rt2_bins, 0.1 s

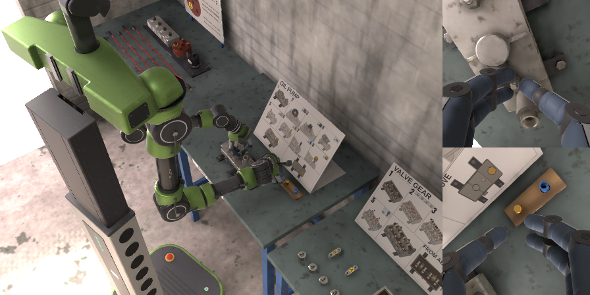R 507 -304 958, 45 -9 -89, -72 -63 -30, 19, tips 0 -19 146, 12 17 147, -12 17 147. L 515 -78 927, 0 0 -100, 72 -69 0, 4, tips 0 12 145, 12 -10 147, -12 -10 147. Base. Camera -474 -1051 2517, 45 49 -75, 68 -73 -8

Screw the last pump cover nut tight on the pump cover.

0 128 128 128 128 128 128 216 128 128 128 128 128 128 128 128 128 129 127 128 128 128 123 249 128 126 128 128 129 128 128 126 128 128 128 128
